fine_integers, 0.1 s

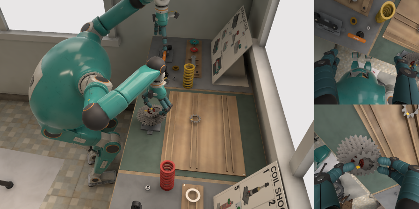R 343 -366 98, 0 -1 -100, 66 -75 0, 48, tips 0 -35 133, 12 31 131, -12 31 131. L 438 -53 250, 0 0 -100, 0 -100 0, 126, tips 0 75 145, 12 -74 147, -12 -74 147. Base. Camera 162 -1197 958, 16 70 -70, 98 -22 0
34262,-36624,9759,29318,11130,-39,4836,0,-3476,13259,1152,3062,13099,-1151,3078,13110,43763,-5309,25036,31404,16,24,12610,0,7513,14545,1152,-7407,14654,-1152,-7407,14654,0,0,0

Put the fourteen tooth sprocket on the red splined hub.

32942,-35611,9659,28738,12668,-149,3341,0,-3048,13116,1152,2694,12999,-1152,2705,13013,43755,-5324,25057,31401,17,36,12610,0,7513,14545,1151,-7409,14653,-1152,-7409,14653,2,-2,0
